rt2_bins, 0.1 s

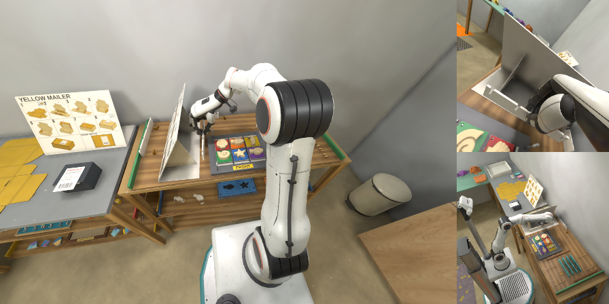R 602 178 130, 2 10 -99, 8 99 10, 0, tips 21 56 176, 33 76 178, 8 77 178, -15 60 80, -31 59 72. Base. Camera 18 144 652, 64 -11 -77, -16 -99 0

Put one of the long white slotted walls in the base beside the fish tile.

0 128 119 137 128 129 109 255 128 128 128 128 128 128 128 128 128 128 128 128 128 128 128 128 128 128
